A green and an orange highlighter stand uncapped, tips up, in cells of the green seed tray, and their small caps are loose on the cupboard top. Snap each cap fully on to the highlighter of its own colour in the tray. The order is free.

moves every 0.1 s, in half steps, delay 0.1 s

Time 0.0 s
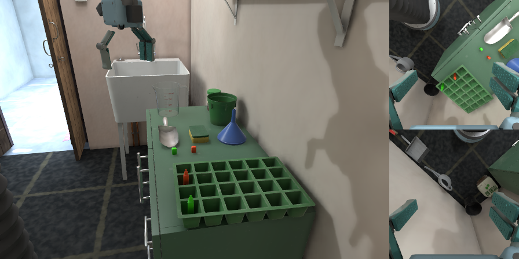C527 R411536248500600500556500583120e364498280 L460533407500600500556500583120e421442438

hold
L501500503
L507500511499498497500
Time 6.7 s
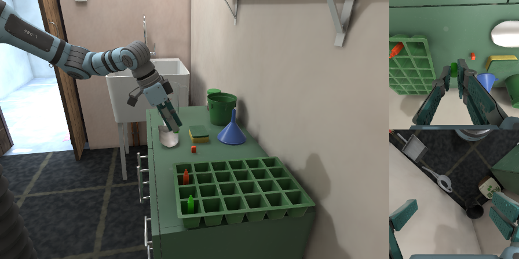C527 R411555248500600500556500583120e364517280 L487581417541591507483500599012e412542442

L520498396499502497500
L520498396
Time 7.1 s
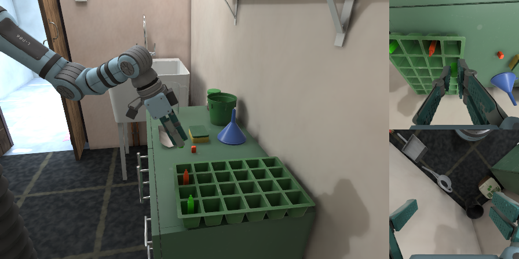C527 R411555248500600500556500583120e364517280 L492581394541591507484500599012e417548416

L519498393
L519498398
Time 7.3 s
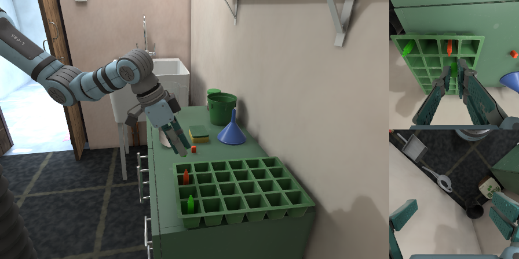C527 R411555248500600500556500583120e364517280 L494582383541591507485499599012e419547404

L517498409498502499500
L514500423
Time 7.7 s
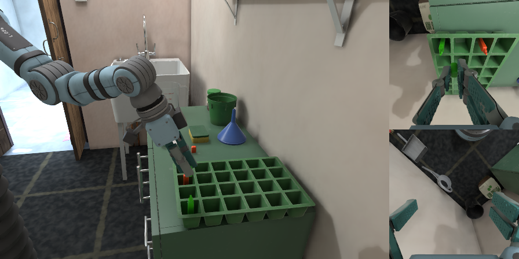C527 R411555248500600500556500583120e364517280 L498582363541591507486499599012e421539386

L503514479498502499500
L501510489
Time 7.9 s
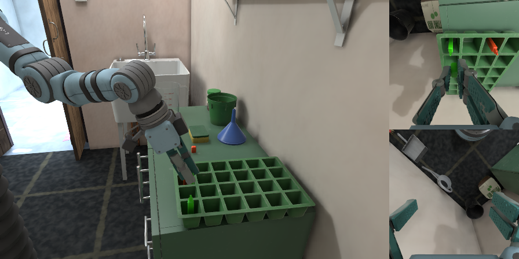C527 R411555248500600500556500583120e364517280 L498583359542591506486499599012e421537383

L500502496
hold
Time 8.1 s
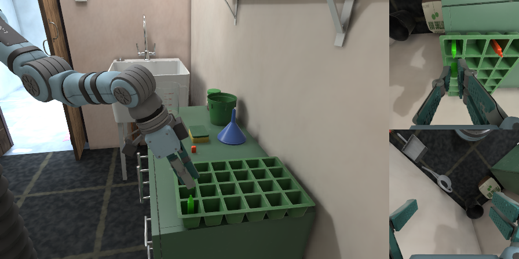C527 R411555248500600500556500583120e364517280 L499584358542591506487500599012e422536382

hold
L499512502
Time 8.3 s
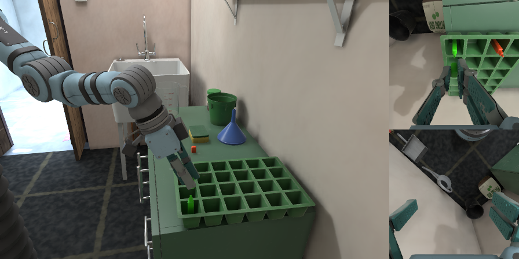C527 R411555248500600500556500583120e364516280 L499584357542591505487500599012e421536382

L501524503
L501526503
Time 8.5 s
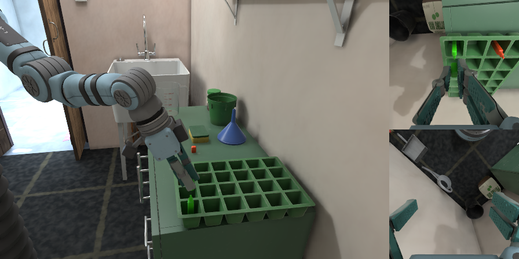C527 R411555248500600500556500583120e364516280 L499586358541591506487500599012e421537382

L500522500
L500518500
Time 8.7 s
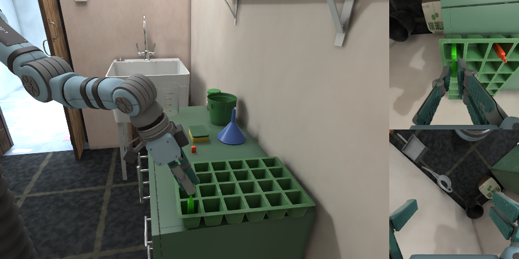C527 R411555248500600500556500583120e364516280 L499589358542591506487500599012e421537382

L500514500
L498510499
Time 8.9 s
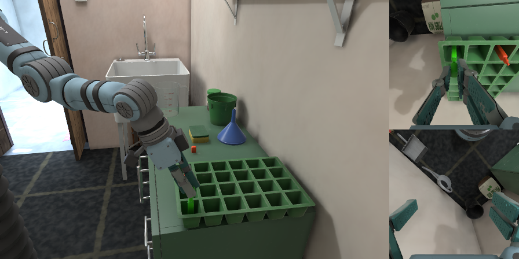C527 R411555248500600500556500583120e364516280 L499591358542591506487500599012e421537382

L498508499
hold
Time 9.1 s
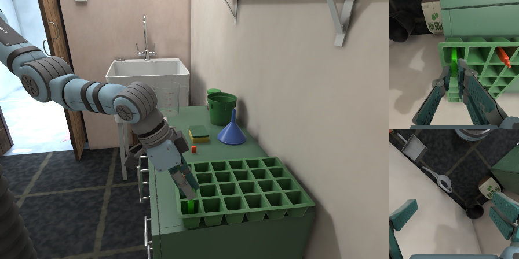C527 R411555248500600500556500583120e364516280 L499592357542591506487500599012e421537382

hold
hold
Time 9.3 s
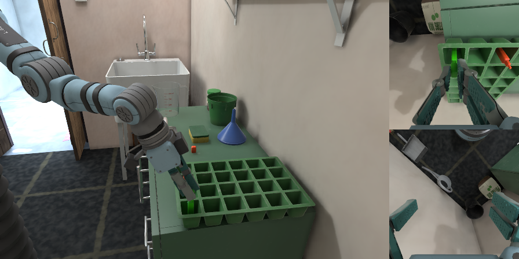C527 R411555248500600500556500583120e364516280 L499592357542591505487500599012e421537382

L500506500
L500512500
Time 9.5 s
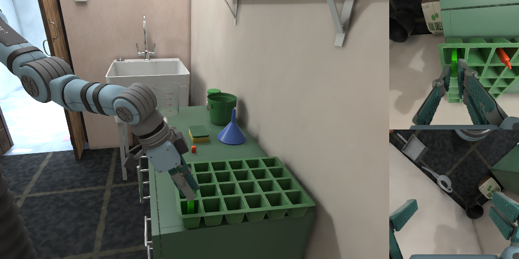C527 R411555248500600500556500583120e364516280 L499593358542591505487500599012e421537382

L500514500
L499514502
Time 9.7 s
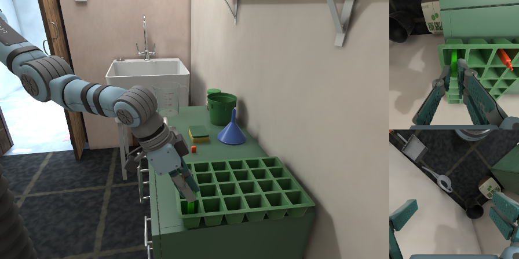C527 R411555248500600500556500583120e364516280 L499594357542591506487500599012e421536382

L499516502
L500516500
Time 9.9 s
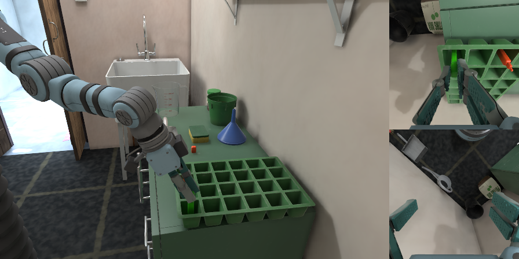C527 R411555248500600500556500583120e364516280 L499594358542590506487500599012e422536382

hold
hold
L500508500
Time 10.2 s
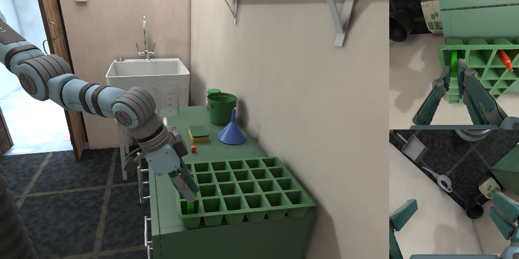C527 R411555248500600500556500583120e364516280 L499594357543590506487500599012e422536381

L499500502
L502494501
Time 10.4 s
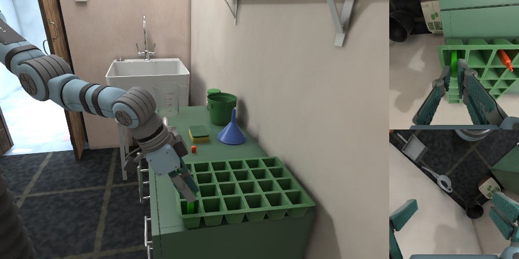C527 R411555248500600500556500583120e364517280 L499594357542590506487500599012e421536381

L500492500
hold
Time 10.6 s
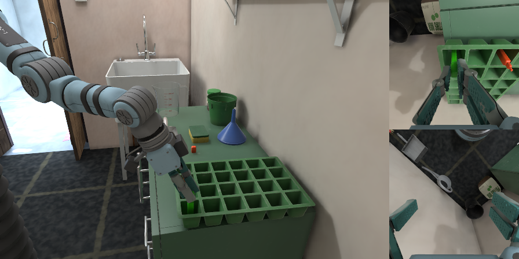C527 R411555248500600500556500583120e364516280 L499594358542591505487500599012e421537382

L497496501
hold
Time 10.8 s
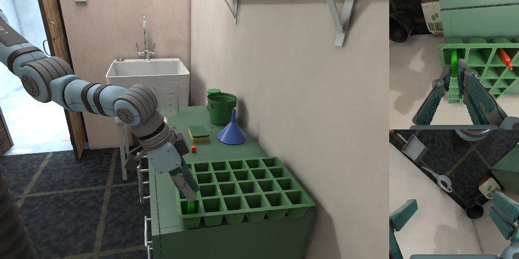C527 R411555248500600500556500583120e364516280 L499593357542591505487500599012e421537382

hold
L502506501
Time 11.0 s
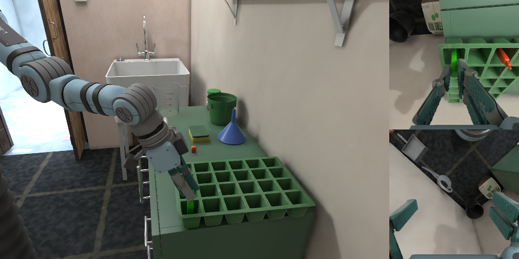C527 R411555248500600500556500583120e364516280 L499593358542591505487500599012e421537382

L500508500500500500522
L500504500
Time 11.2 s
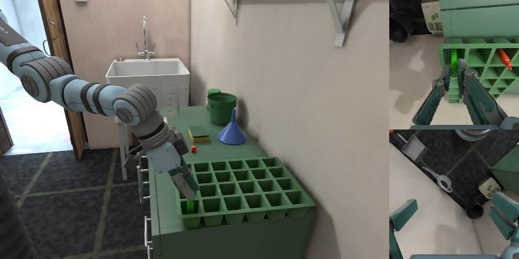C527 R411555248500600500556500583120e364516280 L499593358541591506487500599012e421536382

hold
hold
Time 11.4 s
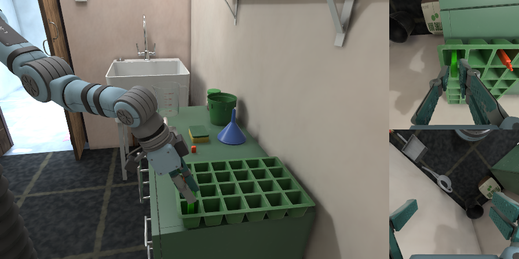C527 R411555248500600500556500583120e364516280 L499594358542591506487500599026e421536382

hold
hold
